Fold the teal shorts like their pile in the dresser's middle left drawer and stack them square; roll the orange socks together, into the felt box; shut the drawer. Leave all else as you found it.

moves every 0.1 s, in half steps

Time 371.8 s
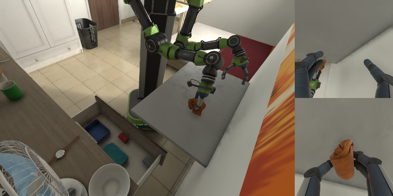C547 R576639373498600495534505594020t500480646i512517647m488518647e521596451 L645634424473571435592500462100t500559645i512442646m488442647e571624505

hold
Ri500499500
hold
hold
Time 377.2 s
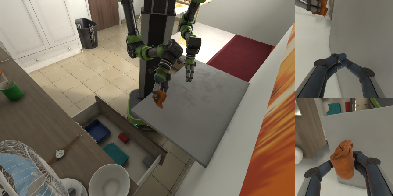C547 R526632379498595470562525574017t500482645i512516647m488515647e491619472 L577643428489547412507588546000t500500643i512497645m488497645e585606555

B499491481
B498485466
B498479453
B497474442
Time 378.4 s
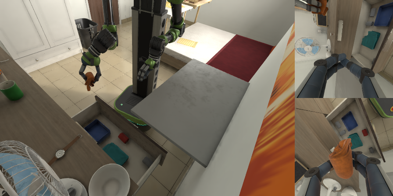C547 R429632406484595474590525536017t500482645i512516647m488515647e443619504 L498643425449547428528588537000t500500643i512497645m488497645e565606533

L504500502 B499486467
B500492482
hold
hold
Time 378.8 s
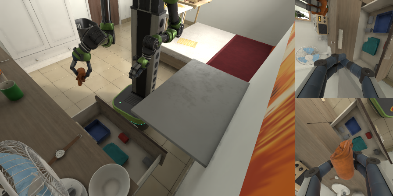C547 R418632413482595475592525530017t500482645i512516647m488515647e438619510 L488643428444547431531588535000t500500643i512497645m488497645e562606531

hold
hold
hold
hold
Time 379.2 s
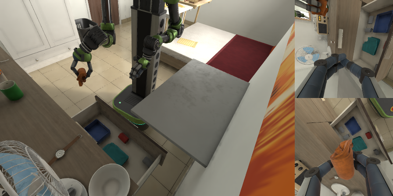C547 R418632412482595475592525530017t500482645i512516647m488515647e439619509 L488643427444547431530589535000t500500643i512497645m488497645e562606531

hold
hold
hold
R501502503 L501502503
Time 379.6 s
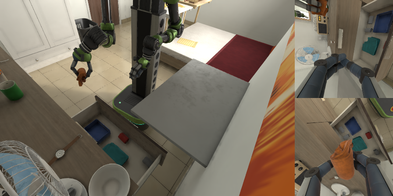C547 R418632412482595475592525530017t500482645i512516647m488515647e439619509 L488643427444547431530588535000t500500643i512497645m488497645e562606531

R499508502e500508500 L499508502e500508500
R499516502e500518500 L499516502e500518500
R499524502e500528500 L499524502e500528500
R499530502e501536498 L501532503e500536500
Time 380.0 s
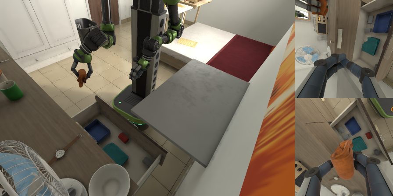C547 R418634412482595475592525530017t500482645i512516647m488515647e439621509 L488645427444547431530589535000t500500643i512497645m488497645e562608531

R501540503e500542500 L501540503e500542500
R501548503e500550500 L501548503e500548500
R501556503e499554502 L499556502e500554500
R499564502e500558504 L499564502e500556500
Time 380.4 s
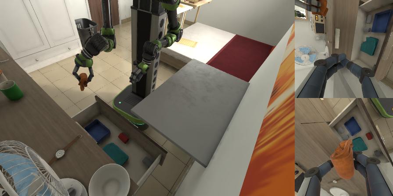C547 R418641412482595475592525530017t500482645i512516647m488515647e439629510 L488652427444547431530588535000t500500643i512497645m488497645e562615531

R499566502e500558504 L499566502e500556500
R499560502e499556502 L499562502e500556500
R499558502e499556502 L501558503e500556500
R501554503e500556500 L501556503e500556500
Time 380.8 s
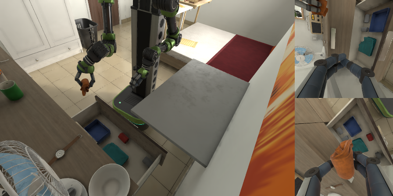C547 R418652412482595475592525530017t500482645i512516647m488515647e438638510 L488663427444547431530588535000t500500643i512497645m488497645e562624531

R501556503e500556500 L501556503e500556500
R501554503e500556500 L499556502e500556500
R499552502e500556500 L499552502e500556500
R499554502e500556500 L499554502e500556500
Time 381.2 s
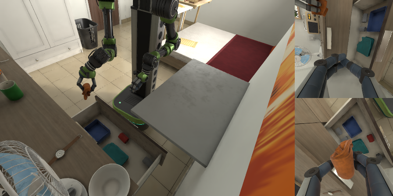C547 R418661412482595475592525530017t500482645i512516647m488515647e438647510 L488672427444547431530588535000t500500643i512497645m488497645e562633531

R500552500e501556498 L499552502e500556500
R500556500e500556500 L499556502e500556500
R500554500e500556500 L500554500e500556500
R501554503e500556500 L500554500e500556500
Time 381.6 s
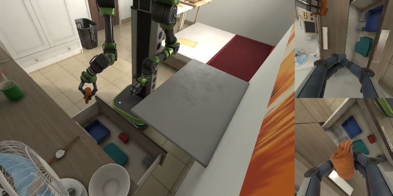C547 R418670412482595475592525530017t500482645i512516647m488515647e438656510 L488681427444547431530589535000t500500643i512497645m488497645e562642531

R501552503e500556500 L502552501e500556500
R501554503e500556500 L501554503e500556500
R499554502e500556500 L501554503e500556500
R499554502e500556500 L499554502e500556500
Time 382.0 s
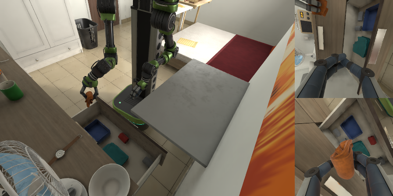C547 R418679412482595475592525530017t500482645i512516647m488515647e439665510 L488690427444547431530589535000t500500643i512497645m488497645e562651531

R499554502e500556500 L499554502e500556500
R499556502e500556500 L499556502e500556500
R499556502e500556500 L499556502e500556500
R499554502e500556500 L501554503e500556500
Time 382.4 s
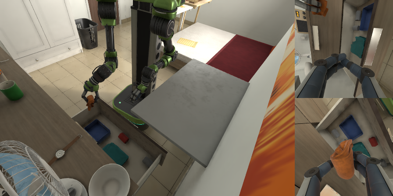C547 R418688412482595475592525530017t500482645i512516647m488515647e438674510 L488699427444547431530589535000t500500643i512497645m488497645e562660531

R501556503e500556500 L499556502e500556500
R501554503e500556500 L501554503e500556500
R501556503e500556500 L500556500e500556500
R500552500e500556500 L500554500e500556500
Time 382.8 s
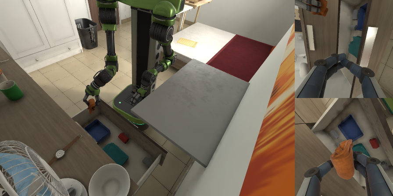C547 R418697412482595475592525530017t500482645i512516647m488515647e438683510 L488708427444547431530589535000t500500643i512497645m488497645e562669531

R500554500e500556500 L500554500e500556500
R500554500e500556500 L499554502e500556500
R499554502e500556500 L501554503e500556500
R499554502e500556500 L501554503e500556500
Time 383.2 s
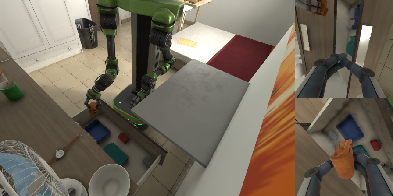C547 R418706412482595475592525530017t500482645i512516647m488515647e438692510 L488717427444547431530589535000t500500643i512497645m488497645e562678531

R499552502e500556500 L501552503e500556500
R501552503e500556500 L499554502e500556500
R501552503e500556500 L500554500e500556500
R502554501e500556500 L500556500e500556500
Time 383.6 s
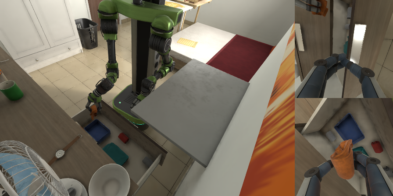C547 R418715412482595475592525530017t500482645i512516647m488515647e438701510 L488726427444547431530589535000t500500643i512497645m488497645e562687531

R500556500e500556500 L500554500e500556500
R500554500e500556500 L499554502e500556500
R499554502e500556500 L499552502e500556500
R499550502e501556498 L499550502e500556500
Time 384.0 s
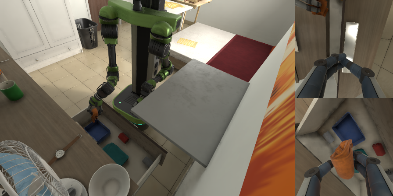C547 R418724412482595475592525530017t500482645i512516647m488515647e439710510 L488735427444547431530589535000t500500643i512497645m488497645e562696531

R499544502e500554496 L499544502e500556500
R499536502e500546496 L500536500e500548500
R499526502e500536496 L502528501e500536500
R501518503e501522498 L502520501e500522500
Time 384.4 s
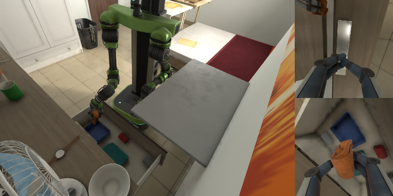C547 R418730412482595475592525530017t500482645i512516647m488515647e438718509 L488741427444547431530588535000t500500643i512497645m488497645e562704531

hold
L499504502
hold
R500502500
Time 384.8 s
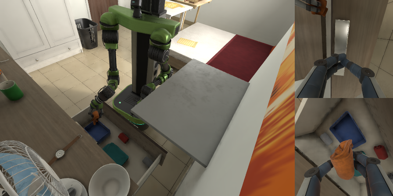C547 R418731412482595475592525530017t500482645i512516647m488515647e439719509 L488742427444547431530588535000t500500643i512497645m488497645e562706531

hold
hold
hold
R498514499497510497500
R496530498496522494500
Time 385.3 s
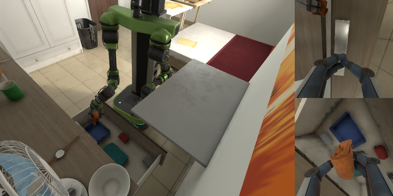C547 R418732412482595475592525529017t500482645i512516647m488515647e439719509 L488743427444547431530588535000t500500643i512497645m488497645e562706531

R493542495493530491500
R493546495494534489500
R494548493492536488500
R494548493494536489500
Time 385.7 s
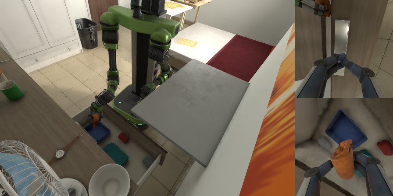C547 R417739411483595475597520512017t500482645i512516647m488515647e438718508 L488743427444547431530588535000t500500643i512497645m488497645e562706531

R494548493494536489500
R494548493494534489500
R493548495494534489500
R493548495494534489500
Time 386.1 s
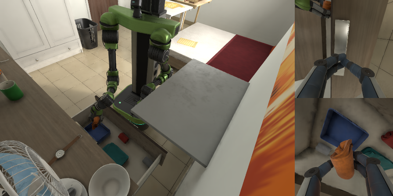C547 R417747410485596475599514492017t500482645i512516647m488515647e438717506 L488743427444547431530588535000t500500643i512497645m488497645e562706531

R495548496495534487500
R497546497497534486500
R497546497499534482500
R499546497501534483500
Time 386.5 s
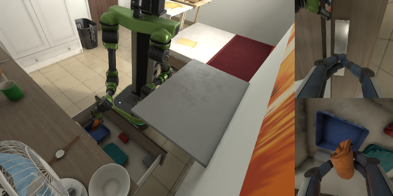C547 R416755409487596476596506473017t500482645i512516647m488515647e437716503 L488743427444547431530588535000t500500643i512497645m488497645e562706531

R499548497502534481500
R499546497502534481500
R498548499502534481500
R498546499499532482500
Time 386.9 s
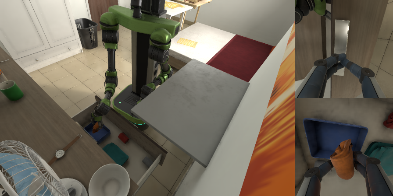C547 R416762409492597479590498457017t500482645i512516647m488515647e436714498 L488743427444547431530588535000t500500643i512497645m488497645e562706531

R498544499499526482500
R498542499498518484500
R498540499498514484500
R497540501500512485500
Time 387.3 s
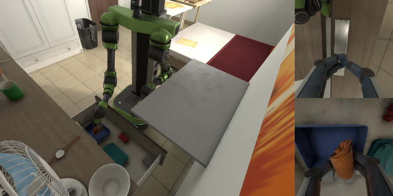C547 R416770408500598479582488444017t500482645i512516647m488515647e434713496 L488743427444547431530588535000t500500643i512497645m488497645e562706531

R497540501500510485500
R497536501499510487500
R497526501
R499514502498504495500
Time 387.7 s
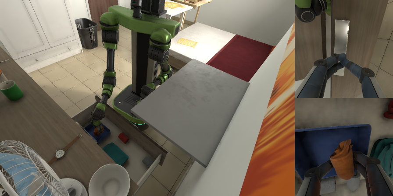C547 R416777408506598479578483440017t500482645i512516647m488515647e433712495 L488743427444547431530588535000t500500643i512497645m488497645e562706531

R500504500
hold
hold
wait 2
R496504505503500499500
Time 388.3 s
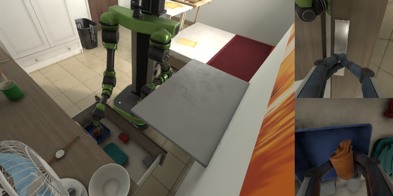C547 R416777408507597478577481439017t500482645i512516647m488515647e432712495 L488743427444547431530588535000t500500643i512497645m488497645e562706531

R492510508503500497500
R489516510504500495500
R486518511504500495500
R486516511507500499500
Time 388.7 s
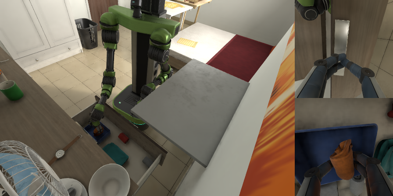C547 R414780410509598481577481439017t500482645i512516647m488515647e431712495 L488743427444547431530588535000t500500643i512497645m488497645e562706531

R486516511511500505500
R486514511512502507500
R488514512513502510500
R488514512513502510500
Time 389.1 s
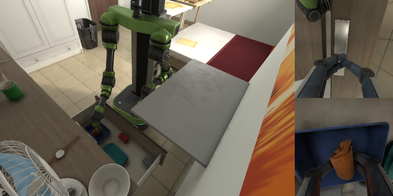C547 R412783412505599488577488437017t500482645i512516647m488515647e431711492 L488743427444547431530588535000t500500643i512497645m488497645e562706531

R488514512513500510500
R490510509510500507500
hold
hold
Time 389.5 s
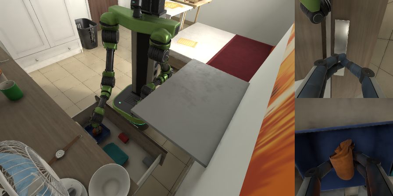C547 R410784413501600493577494437016t500482645i512516647m488515647e431709490 L488743427444547431530588535000t500500643i512497645m488497645e562706531

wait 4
R501498498
hold
hold
hold
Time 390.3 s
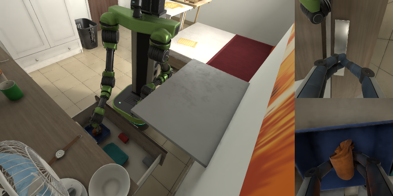C547 R410784412501600493577495437016t500482645i512516647m488515647e431709489 L488743427444547431530588535000t500500643i512497645m488497645e562706531

hold
R503502499t500497501i500503500m500503500
Rt500482503i500518502m500519502
R503502499t500467502i500535501m500535501
Rt500467499m500532500
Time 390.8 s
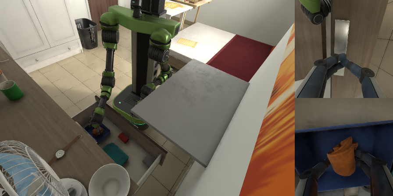C547 R410785412501600493577495437061t500460648i512538649m488538649e431708489 L488743427444547431530588535000t500500643i512497645m488497645e562706531

Rt500476498i500526498m500526498
Rt500488498
Ri500508498
Rt500498499m500503499
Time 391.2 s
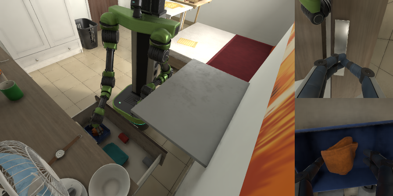C547 R410785412501600493577495437096t500443646i512556647m488556647e431708489 L488743427444547431530588535000t500500643i512497645m488497645e562706531

hold
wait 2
R496496505
R494490508499500502500
R494478508498500504500
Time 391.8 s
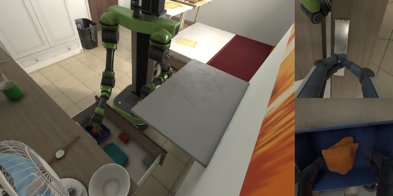C547 R410784413501600493577495437098t500442645i512557647m488557647e431709489 L488743427444547431530588535000t500500643i512497645m488497645e562706531

R495466507495500507500
R498458504494500508500
R500454504494500508500
R504444502494494515500
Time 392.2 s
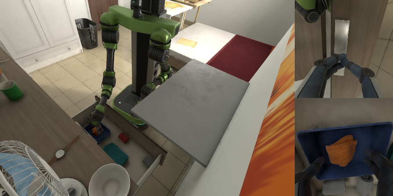C547 R409778413497599490578496437098t500442645i512557647m488557647e432711493 L488743427444547431530588535000t500500643i512497645m488497645e562706531

R506434501493488521500
R509426500493482527500
R509426500493480527500
R509446500493486521500
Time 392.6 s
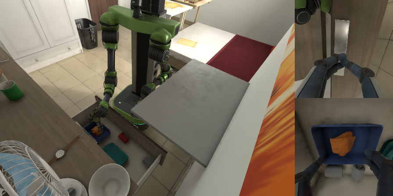C547 R410766413484598485583505445098t500442645i512557647m488557647e435714498 L488743427444547431530589535000t500500643i512497645m488497645e562706531

hold
hold
hold
hold
R504480500499486502500 L499506502
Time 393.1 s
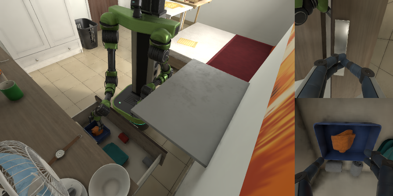C547 R411764413481597483584507446098t500442645i512557647m488557647e436715499 L488743427444547431530588535000t500500643i512497645m488497645e562706531

R510464498498474504500 L499512502499500502500
R517450496498464504500 L499518502
R519446495498460506500 L501520503
R518444495498458506500 L499522502499500502500
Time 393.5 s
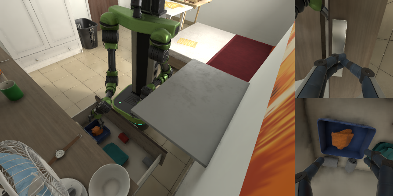C547 R413758412483596479592508461098t500442645i512557647m488557647e437716502 L488745427444546431530589535000t500500643i512497645m488497645e562705531

R518444495499458506500 L499522502
R515440500501460507500 L499522502499500502500
R514436504504460511500 L498522499498500504500
R512432507506460511500 L498522499
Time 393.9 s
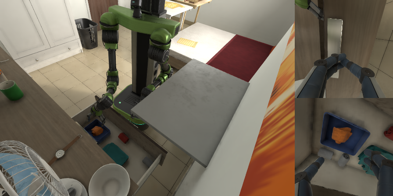C547 R415748412484596476598512482098t500442645i512557647m488557647e438717506 L488749427443545431529589535000t500500643i512497645m488497645e562705532

R511432509508460512500 L498522499497500503500
R510432511510460513500 L498522499
R510432511510460513500 L497522501497500501500
R511432509510460513500 L498522499497500501500
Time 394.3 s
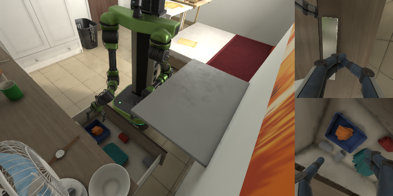C547 R417737413483596477598519506098t500442645i512557647m488557647e438718507 L487753427443543430527590534000t500500643i512497645m488497645e562705532

R514432513508460512500 L496522498497500501500
R520436530505466513500 L493522495
R527438553503472512500 L490520489497500501500
R531442570503478514500 L487520485
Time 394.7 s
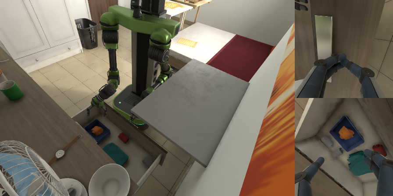C547 R420727417481595476593525526098t500442645i512557647m488557647e439719510 L487756426443542430527591532000t500500643i512497645m488497645e562706530

R534442578503480514500 L485518485499500502500
R535444581503482514500 L485520485499500502500
R535446576501482513500 L487518485
R524462556 L491514490
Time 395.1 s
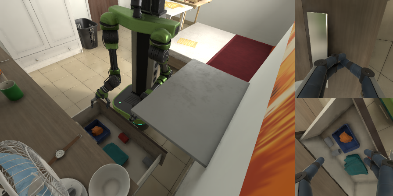C547 R425718429476594475588532536098t500442645i512557647m488557647e441722518 L484760424442541430526591532000t500500643i512497645m488497645e560708527

R512478532
L498502499
R500498504502500501500
hold
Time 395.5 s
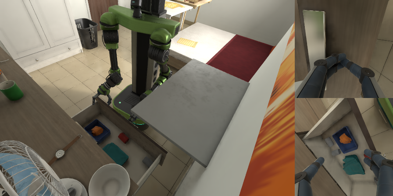C547 R427715433475593474586534538098t500442645i512557647m488557647e441722521 L484760423442541430526591532000t500500643i512497645m488497645e560709527

hold
L494506493497500503500
L487512485
L482516481494500504500
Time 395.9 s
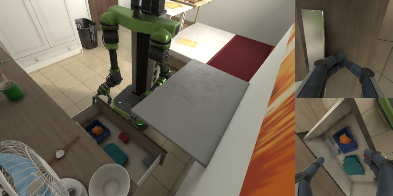C547 R427715433474593475586534538098t500442645i512557647m488557647e441722520 L483761422442540429525592531000t500500643i512497645m488497645e559710526

L481514479494500504500
L484514482
L486512483497500503500
L487512485497500503500
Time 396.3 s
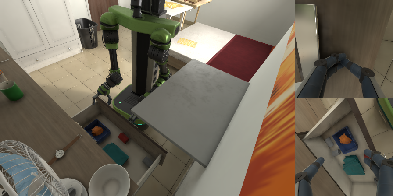C547 R427715433474593475586534538098t500442645i512557647m488557647e441722520 L480764418441537428524593528000t500500643i512497645m488497645e558712523

L488510488
L490506489
L490502489
L489500486i500514493
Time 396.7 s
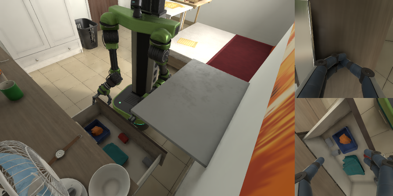C547 R427715433474593475586534538098t500442645i512557647m488557647e441722520 L479765417441536428523593527000t500500643i512498645m488497645e557713521

L487500485499500502500
L484500482
L482498481
L478498475497500501500
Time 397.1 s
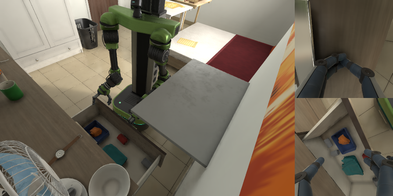C547 R427715433474593475586534538098t500442645i512557647m488557647e441722520 L477765415440535428522594527000t500500643i512498645m488497645e555714519

L475498472
L470498468497500501500
L466498463
L462498457497500501500
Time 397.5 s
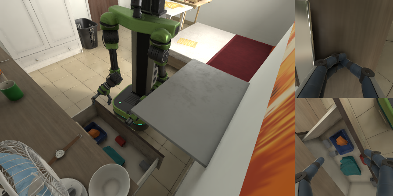C547 R427715433474593475586534538098t500442645i512557647m488557647e441722520 L472765409440534427522594526000t500500643i512498645m488497645e553717514

L457498453497500503500
L452498449
L451498446497500503500
L450498444497500503500
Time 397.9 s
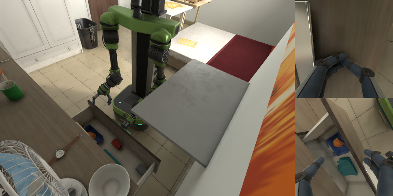C547 R427715433474593475586534538098t500442645i512557647m488557647e441722520 L466765402440532427520595525000t500500643i512498645m488497645e547720506

L449498443497500503500
L449496443497500503500
L449496443497500503500
L449496443497500503500
